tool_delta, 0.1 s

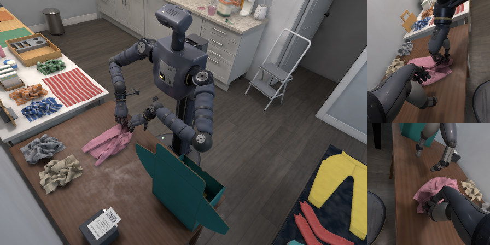R -258 1027 978, 5 100 1, 13 0 -99, 0, tips 13 44 124, 22 53 126, 4 58 124, -12 50 122, -28 51 110. L -160 965 881, 1 100 6, 100 0 -4, 52, tips 14 -13 125, 21 -81 125, 4 -80 125, -13 -81 122, -28 -83 109. Base. Camera 1057, 8 71 70, 99 -11 0

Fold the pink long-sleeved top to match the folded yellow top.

R502497506t508539475i496473486m501492497r500500500l500500500 L503502503500500500501t501500499i500500500m500500500r500500500l500500500
